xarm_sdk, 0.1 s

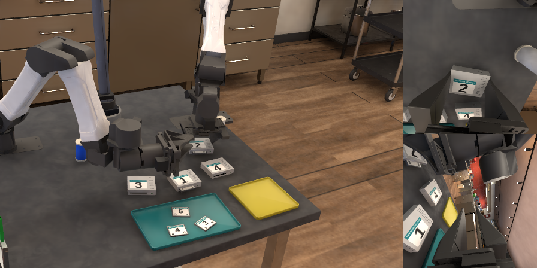R 345 109 123, 8 100 1, 0 -1 100, 24. L 199 220 15, 5 -1 -100, 22 98 0, 69. Camera 1405 -461 857, -75 43 -51, 44 89 11
right.set_servo_cartesian([344.8, 109.5, 122.9, 89.5, 0.1, 175.4])
right.set_gripper_position(273)
left.set_servo_cartesian([198.6, 220.4, 14.7, -179.9, 3.1, 167.5])
left.set_gripper_position(783)

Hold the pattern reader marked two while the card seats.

right.set_servo_cartesian([344.9, 109.5, 122.9, 89.6, 0.0, 175.4])
right.set_gripper_position(272)
left.set_servo_cartesian([198.3, 220.6, 13.1, -179.9, 3.0, 167.5])
left.set_gripper_position(727)
